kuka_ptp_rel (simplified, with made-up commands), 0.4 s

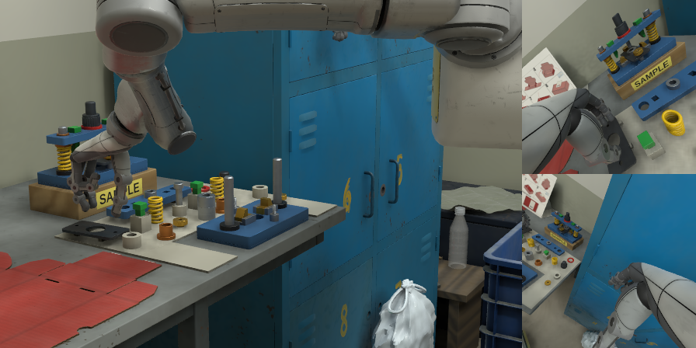R joints -30 74 69 131 -89 103 -141, 287 -455 311, -11 12 -99, 94 -31 -14, 104, tips 9 -10 133, 25 112 135, 7 113 135, -11 113 131. L joints 87 36 -110 102 32 -48 100, 676 -2 54, 5 -1 -100, -95 31 -5, 45, tips 14 -20 134, 26 -81 135, 7 -81 135, -11 -44 72. Torso joints 707. Camera 89 1317 466, 22 -94 -25, -97 -23 -1

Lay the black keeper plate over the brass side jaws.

R: PTP_REL {A1 -0.02, A2 -0.09, A3 0.07, A4 0.14, A5 0.00, A6 0.03, A7 0.04}
L: PTP_REL {A1 -1.98, A2 -2.53, A3 0.70, A4 -8.25, A5 1.44, A6 2.72, A7 -1.95}
L: GRIP(46.5)
